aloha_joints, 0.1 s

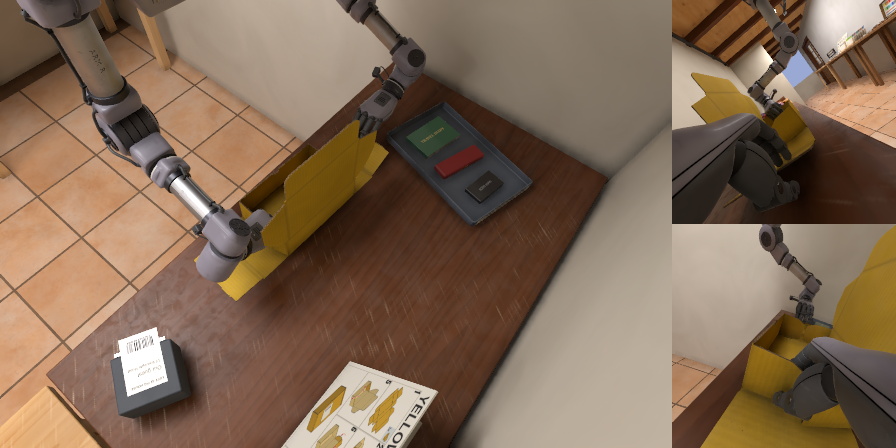R joints -4 0 87 51 -100 -82, 263 -122 821, -34 22 -91, 4 97 22, 0, tips 16 43 124, 21 56 125, 5 56 126, -11 55 121, -29 51 110. L joints -15 31 82 99 -81 -110, 242 278 827, 3 -47 -88, -7 88 -47, 28, tips 15 -26 124, 22 -69 125, 5 -69 125, -13 -69 121, -33 -70 109. Torso joints 693. Base. Camera 730 -384 1769, -31 38 -87, 72 69 5
[-0.263, 0.544, 1.426, 1.731, -1.417, -1.923, 0.30, 0.015, -0.026, 0.124, 0.022, -0.069, 0.125, 0.005, -0.069, 0.125, -0.013, -0.069, 0.121, -0.033, -0.070, 0.109, -0.076, 0.005, 1.514, 0.889, -1.742, -1.430, 0.00, 0.016, 0.043, 0.124, 0.021, 0.056, 0.125, 0.005, 0.056, 0.126, -0.011, 0.055, 0.121, -0.029, 0.051, 0.110, 0.693, 0.000, 0.000, 0.000]

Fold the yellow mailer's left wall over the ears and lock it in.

[-0.267, 0.544, 1.430, 1.727, -1.414, -1.922, 0.31, 0.015, -0.025, 0.124, 0.022, -0.069, 0.125, 0.005, -0.069, 0.125, -0.013, -0.069, 0.121, -0.033, -0.070, 0.109, -0.064, 0.003, 1.466, 0.880, -1.732, -1.435, 0.00, 0.016, 0.052, 0.120, 0.020, 0.048, 0.123, 0.005, 0.051, 0.124, -0.012, 0.054, 0.121, -0.029, 0.050, 0.110, 0.692, 0.000, 0.000, 0.000]
